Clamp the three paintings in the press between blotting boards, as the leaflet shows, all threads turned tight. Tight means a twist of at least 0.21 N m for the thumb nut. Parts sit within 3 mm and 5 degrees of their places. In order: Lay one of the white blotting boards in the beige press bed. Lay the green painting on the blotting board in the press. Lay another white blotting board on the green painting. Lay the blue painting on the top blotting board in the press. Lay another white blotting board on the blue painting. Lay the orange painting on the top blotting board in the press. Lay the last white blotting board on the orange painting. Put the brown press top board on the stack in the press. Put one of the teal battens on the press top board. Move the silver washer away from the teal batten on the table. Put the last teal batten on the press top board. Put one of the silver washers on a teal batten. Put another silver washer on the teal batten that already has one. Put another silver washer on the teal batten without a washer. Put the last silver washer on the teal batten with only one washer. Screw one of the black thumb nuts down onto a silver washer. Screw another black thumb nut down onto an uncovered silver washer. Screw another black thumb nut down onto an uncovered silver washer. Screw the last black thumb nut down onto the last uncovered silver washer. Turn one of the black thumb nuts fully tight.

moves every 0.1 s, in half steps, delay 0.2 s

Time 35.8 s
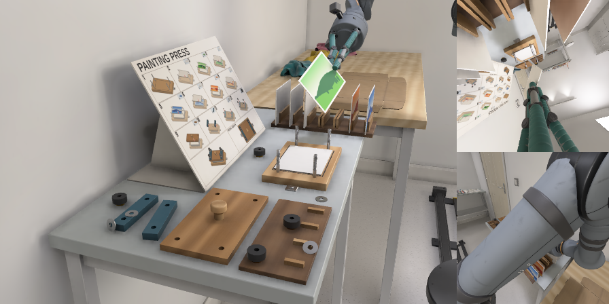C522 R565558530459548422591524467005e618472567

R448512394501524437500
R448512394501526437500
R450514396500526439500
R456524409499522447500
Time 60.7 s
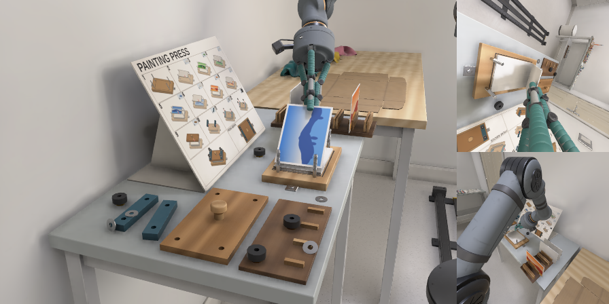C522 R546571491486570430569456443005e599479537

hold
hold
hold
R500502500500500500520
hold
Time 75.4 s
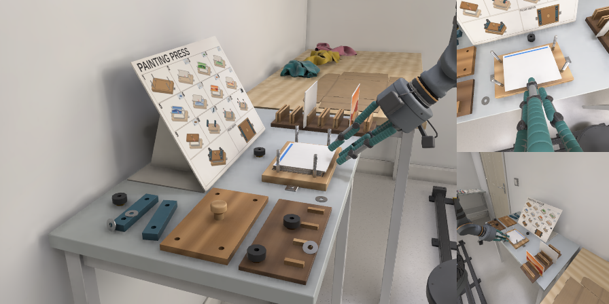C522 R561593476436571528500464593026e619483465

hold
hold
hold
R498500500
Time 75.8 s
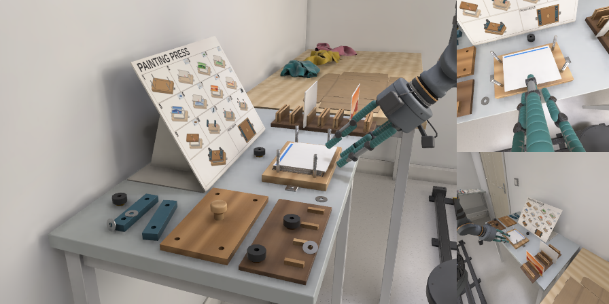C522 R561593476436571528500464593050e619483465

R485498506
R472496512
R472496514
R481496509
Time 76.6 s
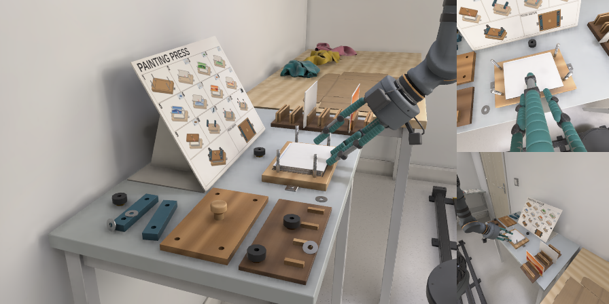C522 R555592479436571528500464593050e615483470

hold
hold
hold
R504476499493508491486
R510454501487514480500
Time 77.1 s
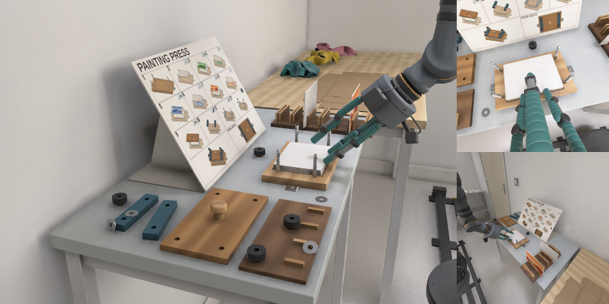C522 R554592479436571528500464593050e615483470

R515444510481518475500
R517448521481520473500
R517450525481520473500
R519452535480520471500
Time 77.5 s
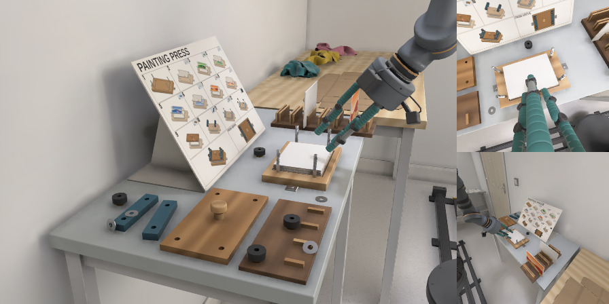C522 R556585480446580526504471596037e618473477

R527456554476522468500
R533458571474524466500
R539460586468524465500
R545462595460526466500
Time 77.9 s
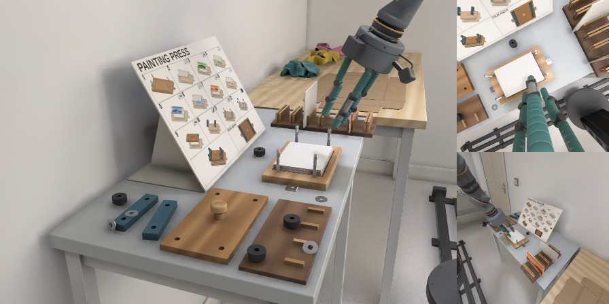C522 R562573489471594518516487598036e622462496

R549468602452524471500
R550476604446524478500
R550484606443522486500
R550488604438522493500
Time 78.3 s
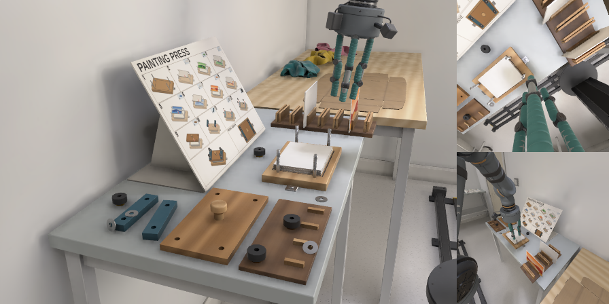C522 R569566506490599496531507595036e624458516

R550492606435522501500
R548496608435522505500
R546496607434522507500
R546494607432522507500
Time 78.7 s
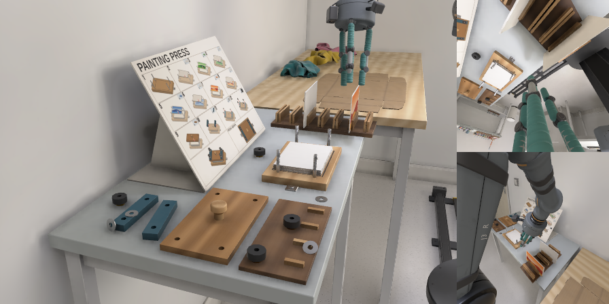C522 R579563528491589456546543578036e628458547

R545494609434522507500
R547496610434522507500
R544506603438522508500
R541520597440520508500
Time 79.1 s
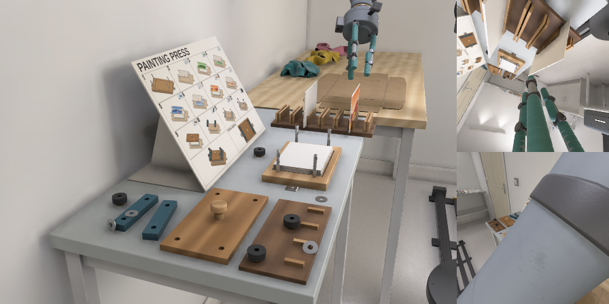C522 R590562554474553420552578534036e633476595

R532546573453514506500
R520572545469510504500
R506586515486506502500
R498588498496502499500
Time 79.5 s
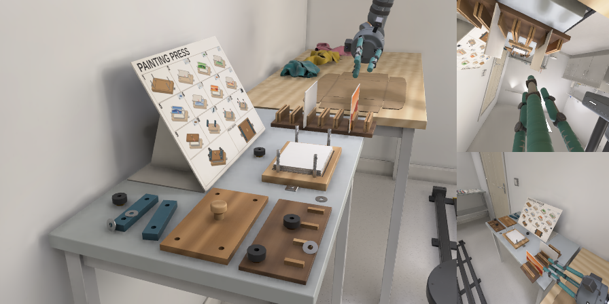C522 R598568573460517410549587495036e640506618

R495578489
R495562491
R499536496
hold
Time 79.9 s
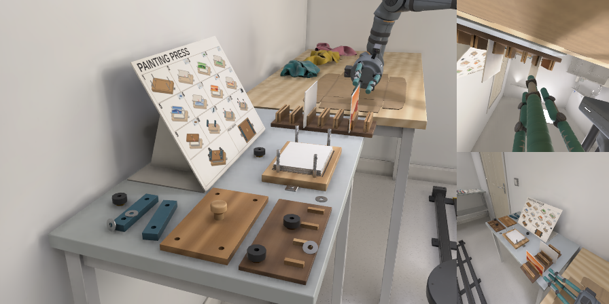C522 R598585573459512410548587490036e639523620

hold
hold
R492502485
R484504468
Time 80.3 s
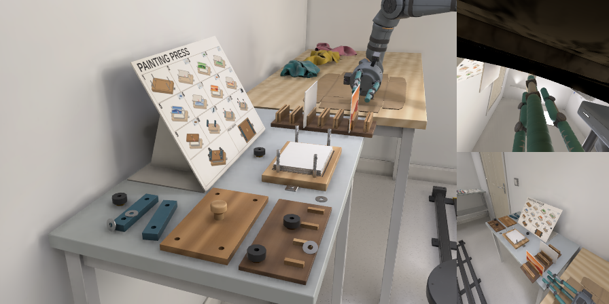C522 R598588573459513410549587491036e639524620

R481506461
R485504466
R493502481
hold
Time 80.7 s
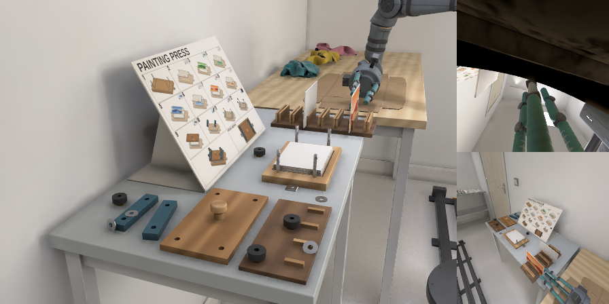C522 R595589567459514410549587491036e634523617

hold
R500500500500500500464
hold
hold
hold
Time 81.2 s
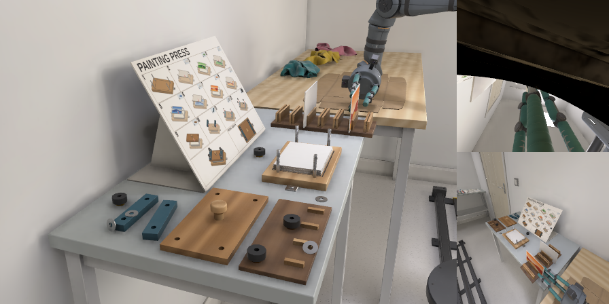C522 R594589565459514410549587491034e633523617

hold
hold
hold
hold
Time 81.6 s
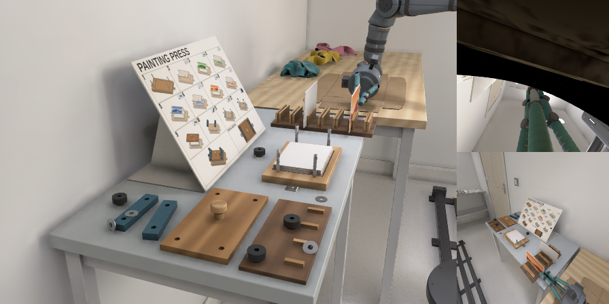C522 R594589565459514410549587491006e633523617

hold
hold
R500496500
R500476500
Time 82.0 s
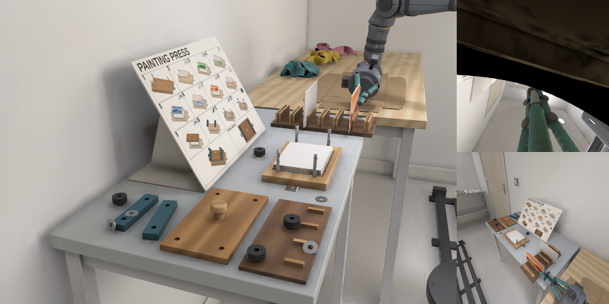C522 R594589565459514410549587491005e633523617

R500450502
R500418502
R498396498498500498500
R492386487497502492500
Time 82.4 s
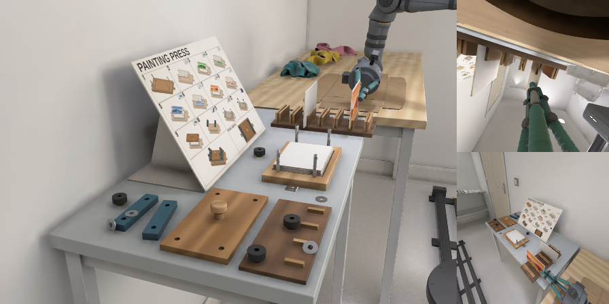C522 R594582565459515410549587492005e634512616

R482390471496506483500
R463418444496512469500
R446450420496516453500
R435482404498520441500
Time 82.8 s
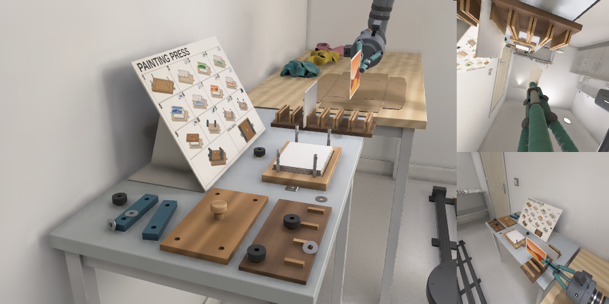C522 R592562563457518411555583490005e635493610

R433502400499522437500
R435510400498524439500
R435512402500524439500
R435512400501524437500
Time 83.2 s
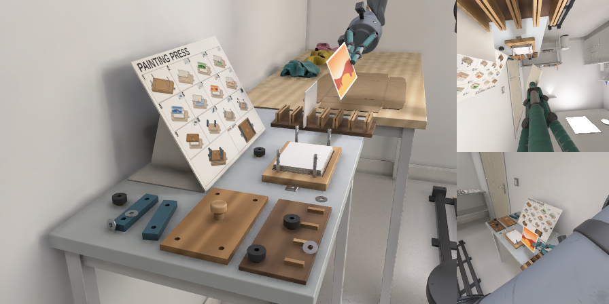C522 R578556541456536418583550477005e625473583

R433510400501524437500
R435510400501526437500
R435510400501526437500
R435508400501524437500
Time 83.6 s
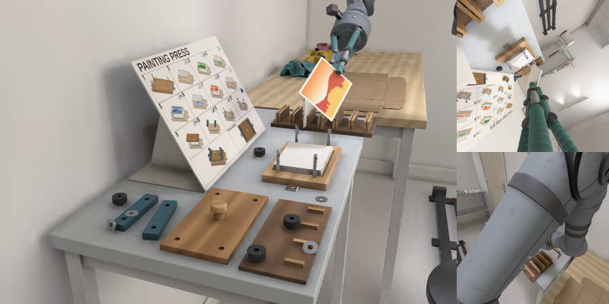C522 R564559520464554424592509462005e616467558

R437510402500524439500
R445522414499524447500
R455536431500520458500
R475544462499512476500
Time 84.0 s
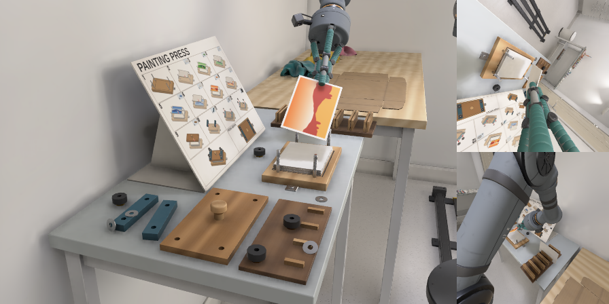C522 R552561501478566428582472449005e609470544

R491544489
R500526502
R501508504
R502502502
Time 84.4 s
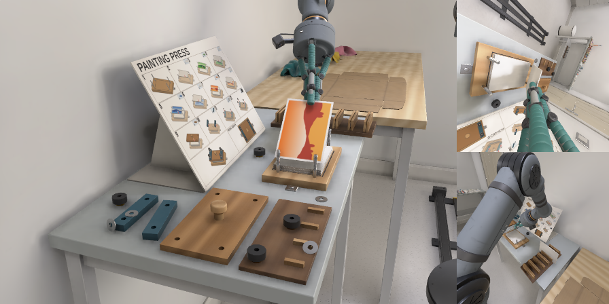C522 R546570491486570430570457443005e600478537

hold
hold
hold
R500504500
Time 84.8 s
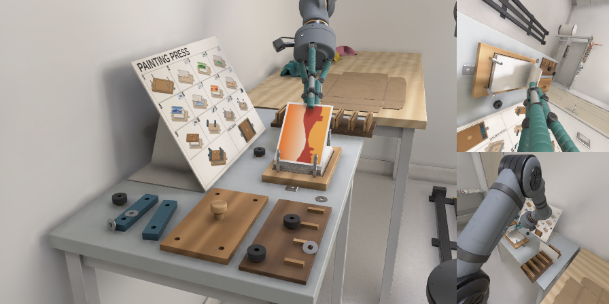C522 R546570491485570430570457443005e600478537

R502508498
hold
hold
hold
R500500502500500498520
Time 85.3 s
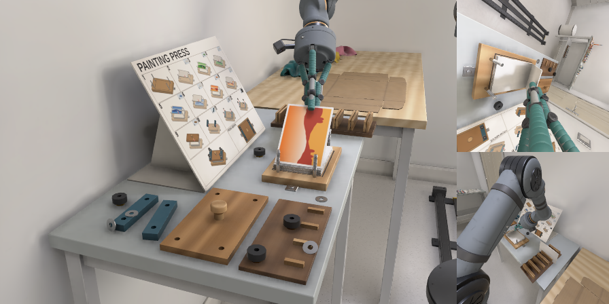C522 R546571491485570430570457443005e599479537

hold
R500500500500500500500
hold
hold
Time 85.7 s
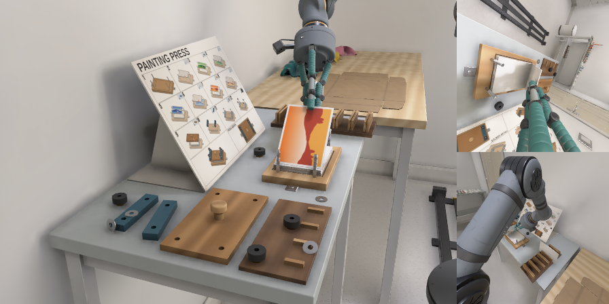C522 R546571491486570430569456443019e599479537

hold
R503512508
R507530521502502502500
R511548534501506504500
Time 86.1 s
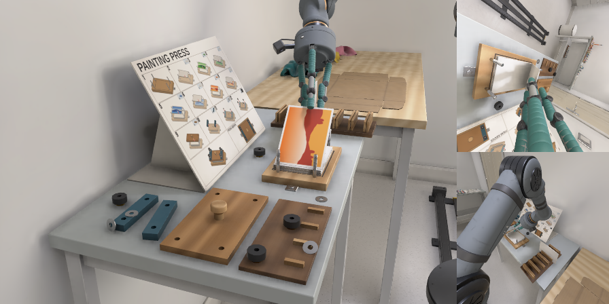C522 R547572492486570430569457443026e599479537

R513558536501508506500
R512562532503508506500
R509556523503506506500
R508548515503506506500
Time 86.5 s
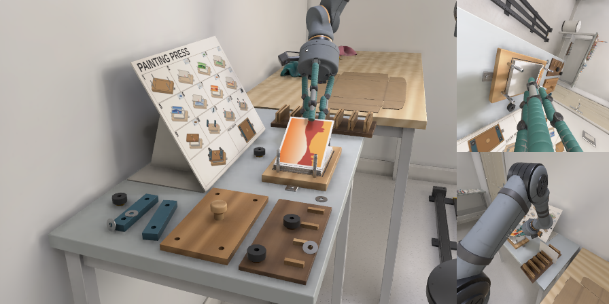C522 R549584499479570432568460439026e597483542

R506540513503506505500
R506532513506504503500
R506522515506504501500
R504510513517502496500
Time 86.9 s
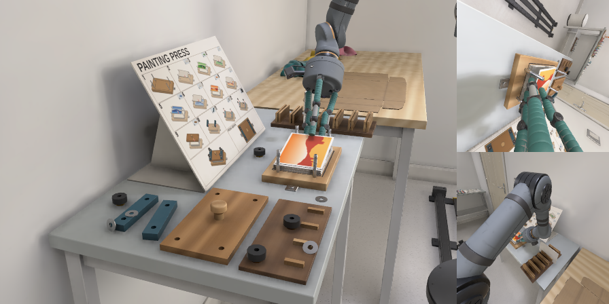C522 R551593502474571434567464435025e595487544

R501498506532500488500
R500492500543500482500
R498496498549500481500
R494500499547500482500
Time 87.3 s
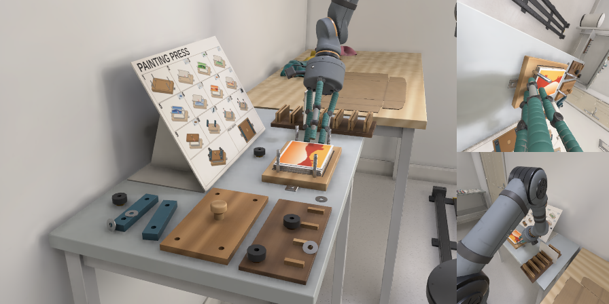C522 R551594504478581446565471430026e596484540

R494504501536500487500
R496506501523500493500
R498504502512500498500
R498500498
